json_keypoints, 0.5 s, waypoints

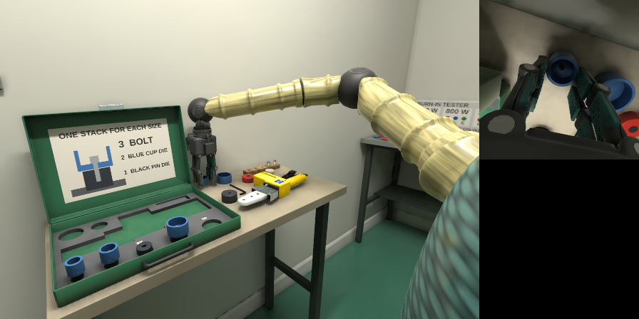R 813 -363 838, 0 1 -100, -25 -97 -1, 39. Base. Camera 202 214 1142, 59 -76 -28, -79 -61 -2
{"arm": {"points": [812.6, -364.3, 958.5, 820.5, -334.9, 838.7, 805.6, -391.8, 838.2]}, "base": [0.0, 0.0, 0.000]}

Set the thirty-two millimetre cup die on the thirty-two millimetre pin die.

{"arm": {"points": [728.2, -312.5, 1012.9, 735.0, -287.8, 893.1, 722.5, -335.3, 892.6]}}
